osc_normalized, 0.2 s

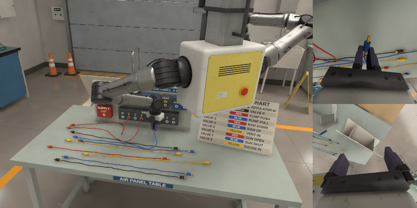R 326 -402 525, 0 0 -100, 0 -100 0, 94. L 358 119 85, 3 -6 -100, -83 -56 0, 13. Base. Camera -764 652 828, 82 -39 -43, -42 -91 3

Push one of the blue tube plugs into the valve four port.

[0.000, 0.000, 0.000, 0.000, 0.000, 0.000, -1.00, 0.184, 0.129, 0.010, -0.003, 0.002, 0.219, 1.00, 0.000, 0.000, 0.000]
